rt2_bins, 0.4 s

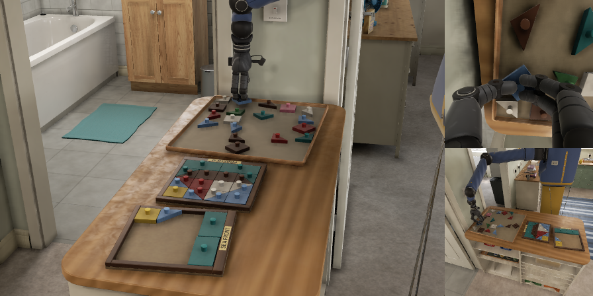R 704 -811 35, 0 0 -100, 7 100 0, 2, tips 0 -14 158, 15 10 160, -15 11 159. Base. Camera 439 1244 777, 15 -90 -42, -99 -16 -2

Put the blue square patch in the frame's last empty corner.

0 132 167 147 128 128 139 255 128 128 128 128 128 128 128 128 128 128 128 128
